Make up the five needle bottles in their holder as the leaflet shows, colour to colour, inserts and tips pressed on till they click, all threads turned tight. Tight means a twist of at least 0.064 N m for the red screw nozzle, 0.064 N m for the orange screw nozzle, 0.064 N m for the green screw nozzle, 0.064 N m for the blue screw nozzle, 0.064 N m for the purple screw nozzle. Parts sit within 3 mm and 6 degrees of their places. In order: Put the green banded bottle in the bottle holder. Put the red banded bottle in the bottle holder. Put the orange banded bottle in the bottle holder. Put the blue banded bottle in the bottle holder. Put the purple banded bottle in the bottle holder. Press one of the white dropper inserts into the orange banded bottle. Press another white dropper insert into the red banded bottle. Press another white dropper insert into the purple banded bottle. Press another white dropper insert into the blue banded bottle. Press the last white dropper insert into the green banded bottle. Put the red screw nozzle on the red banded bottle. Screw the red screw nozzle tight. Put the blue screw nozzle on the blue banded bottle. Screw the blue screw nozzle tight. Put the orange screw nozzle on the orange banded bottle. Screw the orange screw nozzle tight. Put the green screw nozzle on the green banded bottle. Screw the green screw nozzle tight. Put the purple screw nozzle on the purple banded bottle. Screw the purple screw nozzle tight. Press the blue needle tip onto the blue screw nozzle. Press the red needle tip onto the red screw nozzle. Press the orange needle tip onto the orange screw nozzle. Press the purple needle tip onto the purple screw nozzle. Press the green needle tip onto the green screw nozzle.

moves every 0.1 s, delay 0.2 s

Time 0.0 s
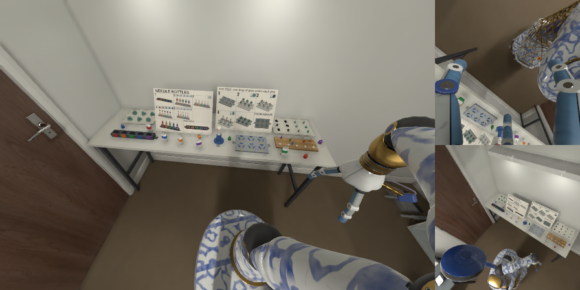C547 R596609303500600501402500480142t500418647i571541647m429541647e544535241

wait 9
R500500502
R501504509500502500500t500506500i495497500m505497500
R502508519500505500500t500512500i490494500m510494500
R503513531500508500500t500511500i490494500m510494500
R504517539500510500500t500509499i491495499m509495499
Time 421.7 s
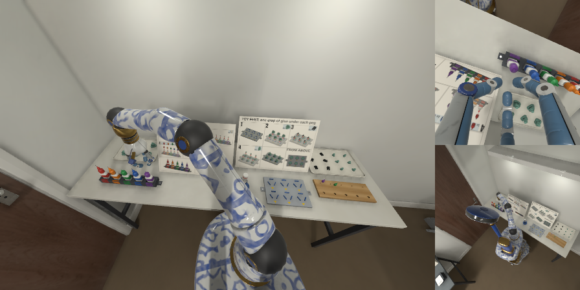C547 R414635356500600500403500525021t500481647i516509647m484509646e485562318

R510500500
R522499501500499500500
R534498502500498500500
R543499503500498500500
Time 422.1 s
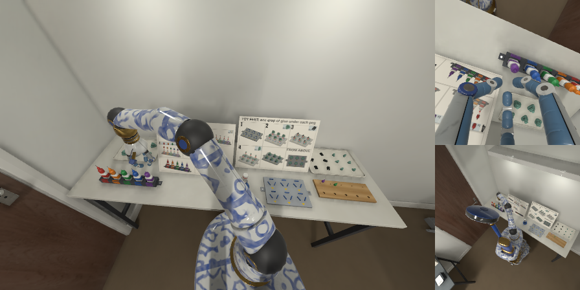C547 R416635356500600500403500525021t500481647i516509647m484509646e486561318

R550500504500498500500
R553499504500498500500
R553499504499498500500
R553499504499498499500
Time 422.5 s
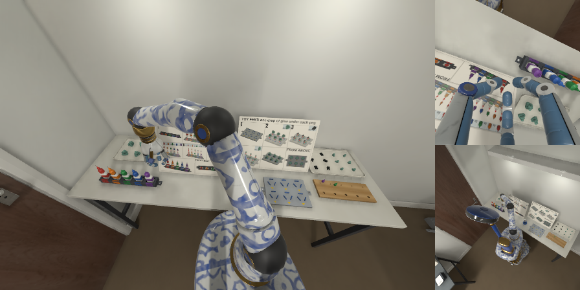C547 R434636357499600500403499522021t500481647i516509647m484509646e500550316

R554500504500498499500
R554500504500497500500
R554500504
R554500505499498499500
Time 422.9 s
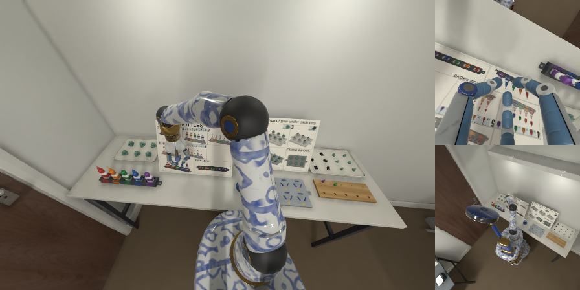C547 R458636359499600500402499519021t500481647i516509647m484509646e514541309

R554500505500497499500
R554500504
R554500503500498500500
R554501504500497499500
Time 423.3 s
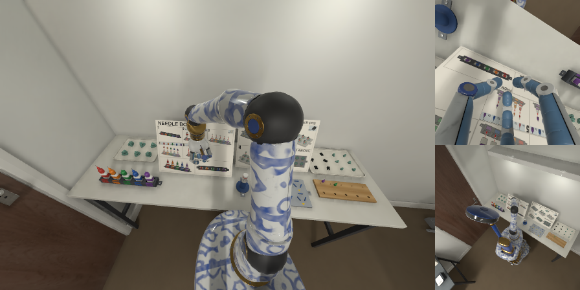C547 R482636360499600500401499515021t500481647i516509647m484509646e524536302

R554502504500498499500
R553502502500498499500
R554502502500498499500
R554503502500498500500
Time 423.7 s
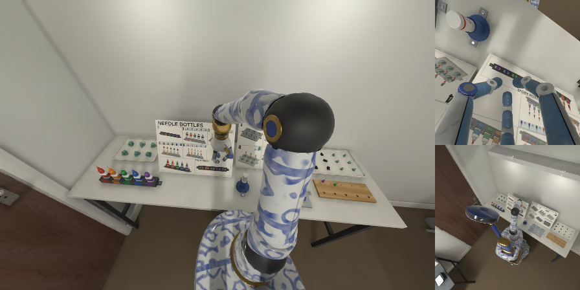C547 R507637362499600500401499512021t500481647i516509647m484509646e530534296

R554504501500498500500
R554504500500498499500
R554505499500497499500
R554506499
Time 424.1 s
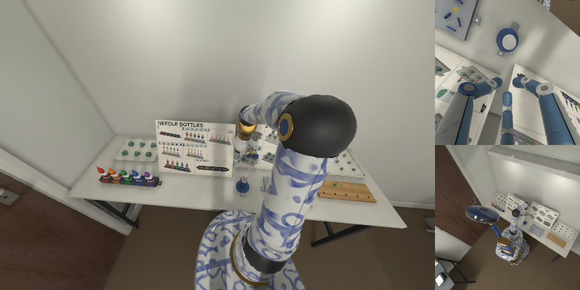C547 R531638362499600500400499509021t500481647i516509647m484509646e536533294

R553507498500498499500
R553508497501498499500
R553508497501498499500
R554509496500498499500
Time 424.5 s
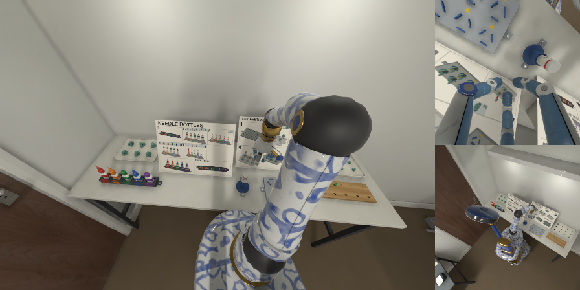C547 R555641361499600499400499505021t500481647i516509647m484509646e542534295

R553510495500498500500
R553510495501498500500
R553510495501498499500
R552510495501497499500
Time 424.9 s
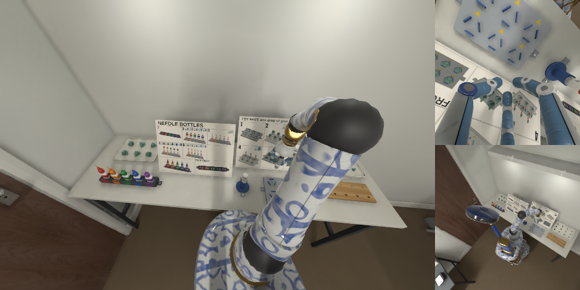C547 R579645359499600499400499501021t500481647i516509647m484509646e552538298

R553510496
R553510496500498499500
R553510495500498499500
R553510495501498499500
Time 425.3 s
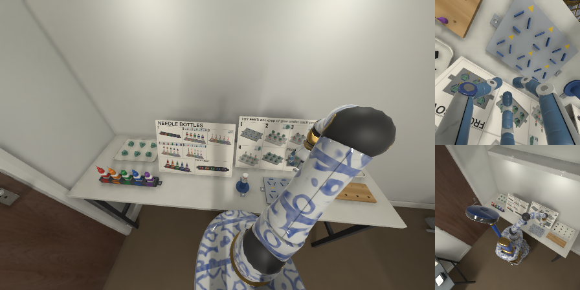C547 R603649356499600500400499498021t500481647i516509647m484509646e564544301

R553510495501498499500
R552511496501498499500
R547511496501498499500
R540511496501498499500
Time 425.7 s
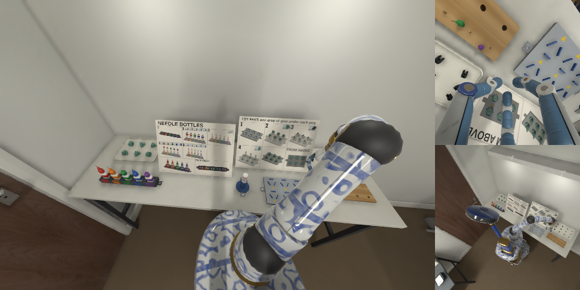C547 R630654354499600500400499494021t500481647i516509647m484509646e581556304

R528512498
R518511499500499499500
R509506500
hold
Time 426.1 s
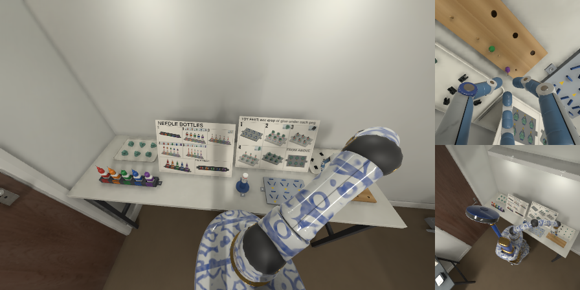C547 R644659352499600500400499491021t500481647i516509647m484509646e588564305

hold
R499500500
R499501500
R495504497
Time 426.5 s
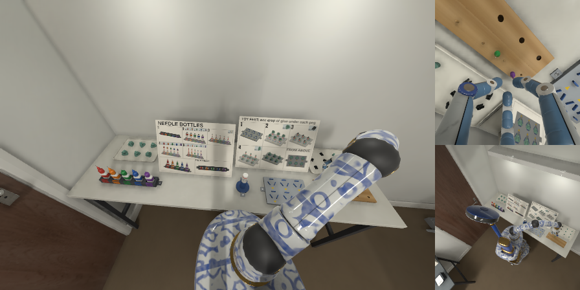C547 R647660352500600500400500491021t500481647i516509647m484509646e589566305

R492509493
R494515494
R498518498
R500517500
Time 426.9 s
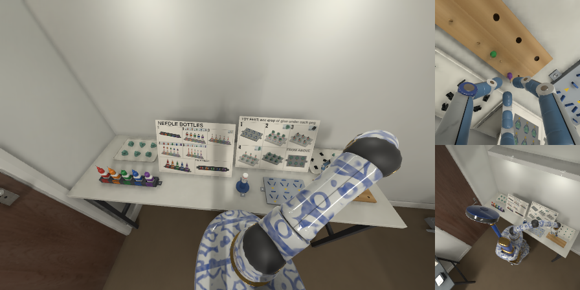C547 R645663350500600500400500491021t500481647i516509647m484509646e589565305

R500514500
R500507500
hold
hold
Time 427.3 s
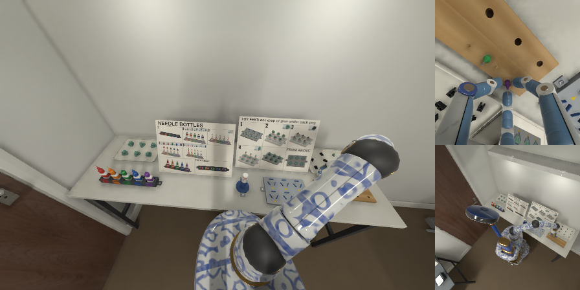C547 R644670350500600500400500490021t500481647i516509647m484509646e591568306

Rt500503500i497498500m502499500
Rt500505500i496497500m504498500
Rt500505500i495497500
Rt500505500i495497500m504498500
Rt500505500i495497500m504498500
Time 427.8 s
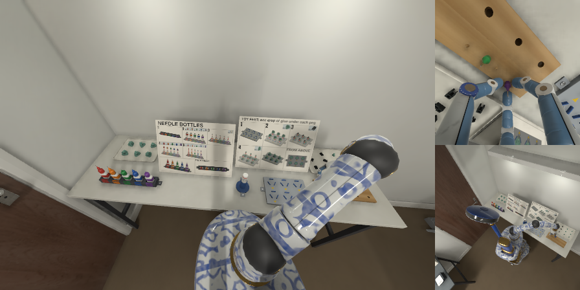C547 R644670350500600500400500491017t500484647i514508647m485508646e591568306

Rt500505500i495497500m504498500
Rt500501500i498499500m501500500
Rt500503497i495497496m505497497
Rt500507496i490495494m509495495
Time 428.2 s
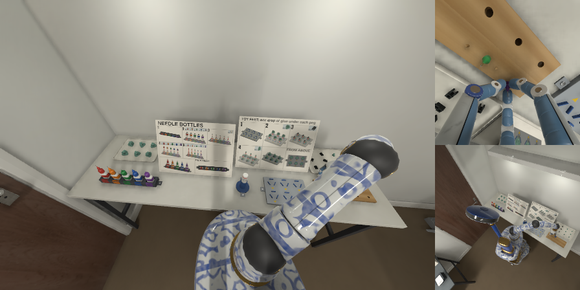C547 R644670350500600500400500491008t500489647i510506648m489507647e591568306

Rt500506497i492496495m507496496
Rt500505498i494497497
Rt500504498
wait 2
R498496500
R494492501500501500500
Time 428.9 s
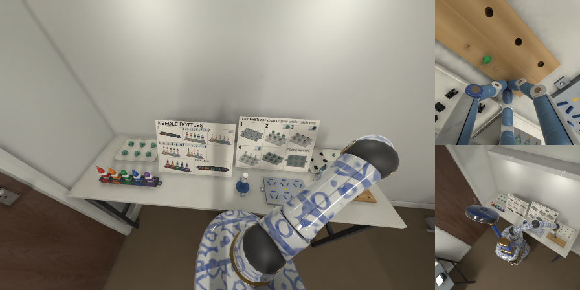C547 R644670350500600500400500491005t500490646i508505646m490506646e591568306

R483487502500502500500m505497497
R472485502500502500500
R461484503500502500500
R453483503500503500500
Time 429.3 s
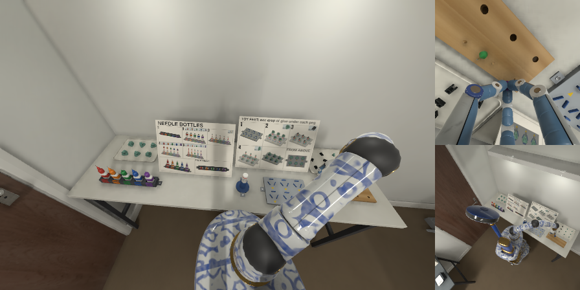C547 R641667350500600500400500492003t500491646i507504646m491505646e588564305

R448483504499504501500
R447484504499504501500
R448485504499503501500
R448485503499503501500
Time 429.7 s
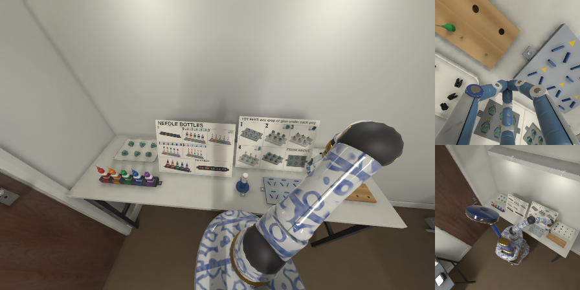C547 R621660352501600501400501497003t500491646i507504646m491505645e575552304

R447485504499504501500
R447485504499504501500
R447485504499503501500
R447485504499503501500
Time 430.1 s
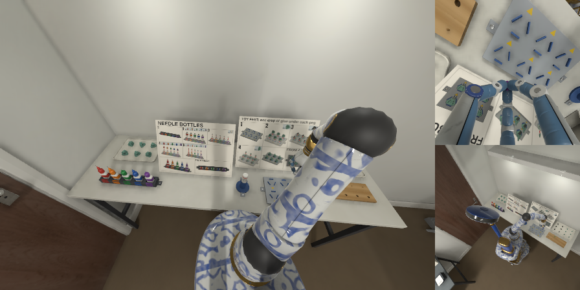C547 R597654354501600501400501502003t500491646i507504646m491505645e561542301

R448485504500504500500
R447485504500504500500t500505498i494497497m506496497
R447485504499503501500
R447486503499503501500
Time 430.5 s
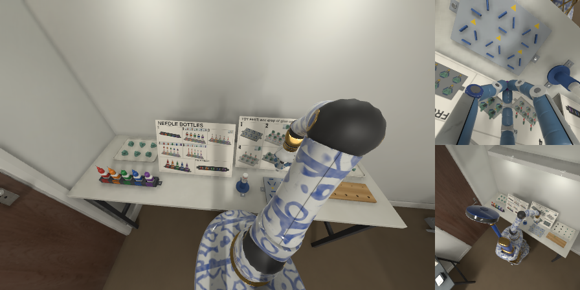C547 R574647355501600501400501508003t500491646i507504646m491505645e548536296

R446488503499504501500
R447489502499504501500i495496497m506496496
R446490502500503501500
R446491501500503501500
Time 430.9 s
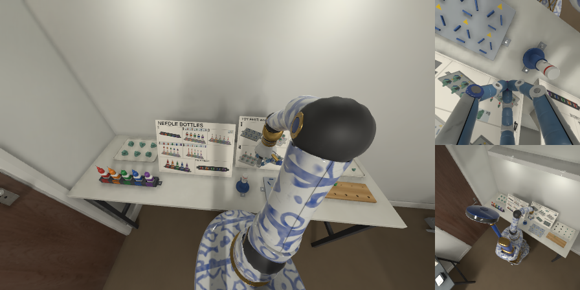C547 R547641357501600500401501515002t500491646i507504646m491505646e537533291

R446493500499503501500
R446493500499504501500
R446494500500504501500
R446495500500503501500
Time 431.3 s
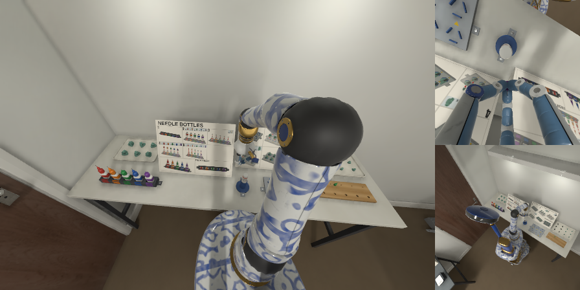C547 R526637358501600500402501519002t500491646i507504646m491505645e533532290

R446497499500503501500
R446498498500504500500
R446499497499504500500
R446500496499503501500
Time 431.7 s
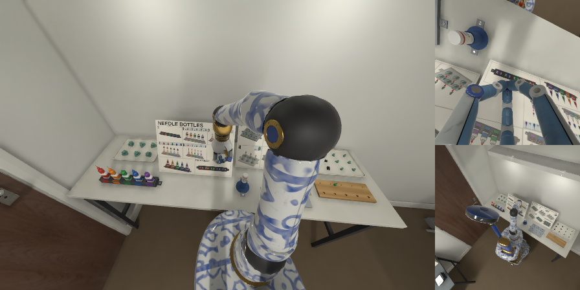C547 R502635358500600500403500524002t500491646i507504646m491505645e528533293

R447501496500503501500e488508519
R446501496500503501500
R446502496500504501500
R446502496500504501500
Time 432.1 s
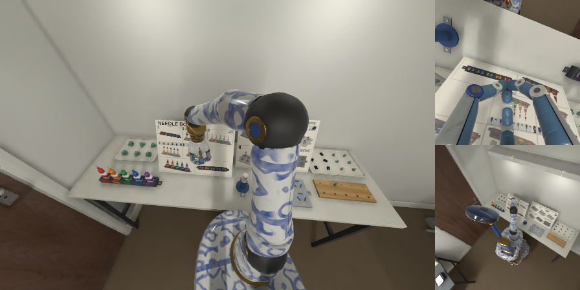C547 R477635356501600500405501530002t500491646i507504646m491505645e522536301

R446501496500503500500
R446501496501503500500
R447502496501504501500
R447502496500504501500
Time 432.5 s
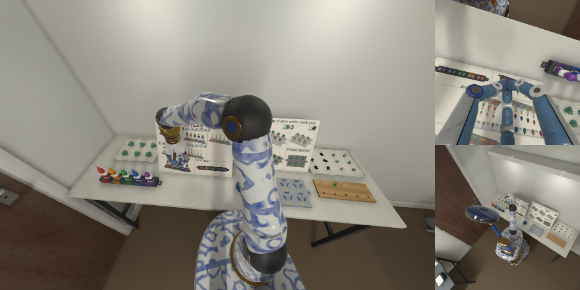C547 R453636355501600499406501535002t500491646i507504646m491505645e511542310

R447502497500503501500
R447503497500503501500
R452504497501503501500
R459505497501503501500
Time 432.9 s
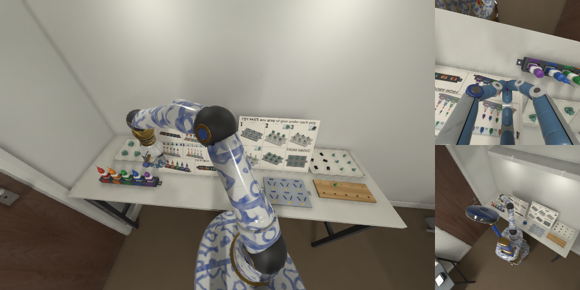C547 R429636353501600500409501540002t500491646i507504646m491505645e496552315

R470507498
R481508500501501500500
R491505501
R498502500500501501500
